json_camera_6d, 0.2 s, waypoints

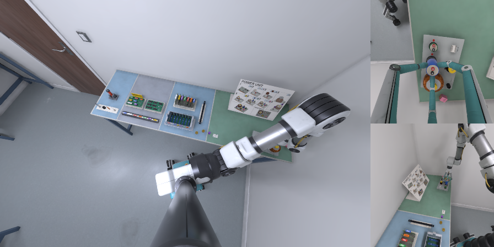R 653 161 977, 3 33 94, 71 -68 21, 28, tips 0 -19 198, 17 11 199, -19 11 199. Base. Camera 1927, -1 -36 -93
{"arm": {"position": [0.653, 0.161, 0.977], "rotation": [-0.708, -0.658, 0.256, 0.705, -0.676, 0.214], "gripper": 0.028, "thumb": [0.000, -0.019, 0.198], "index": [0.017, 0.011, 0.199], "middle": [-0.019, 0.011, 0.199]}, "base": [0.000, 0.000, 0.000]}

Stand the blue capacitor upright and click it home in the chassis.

{"arm": {"position": [0.654, 0.167, 0.985], "rotation": [-0.696, -0.668, 0.261, 0.717, -0.665, 0.211], "gripper": 0.014, "thumb": [0.000, 0.006, 0.188], "index": [-0.015, -0.008, 0.183], "middle": [0.014, -0.010, 0.184]}, "base": [0.000, 0.000, 0.000]}
